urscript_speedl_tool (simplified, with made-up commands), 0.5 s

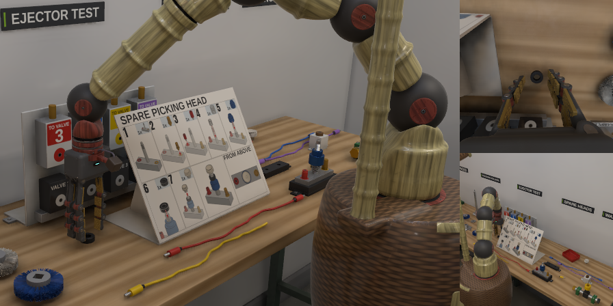R -270 656 1335, 0 100 -1, -56 -1 -83, 54. Base. Camera 692, 2 33 94, 100 -6 0

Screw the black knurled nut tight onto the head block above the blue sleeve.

speedl(in_tool([0.000, 0.000, 0.022, 0.00, 0.00, 0.00]), a=5)
rq_move(150)
set_base([0.000, 0.000, 0.000])
